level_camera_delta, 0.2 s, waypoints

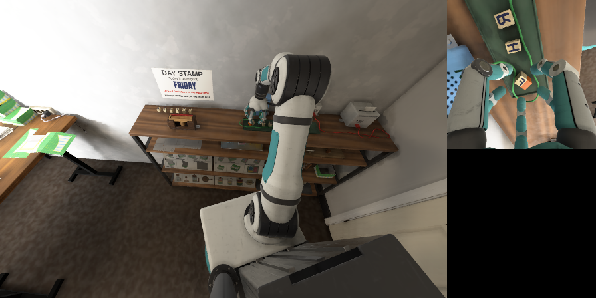R 190 625 661, 0 100 0, -96 0 -27, 59, tips 0 -37 147, 35 -11 147, 22 30 147, -22 30 147, -36 -12 147. Base. Camera 683, 0 82 57, 100 0 0

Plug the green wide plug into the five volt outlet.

R492506501501503500490t500504500i496502500m497496500r503496500l505502500 B500500500
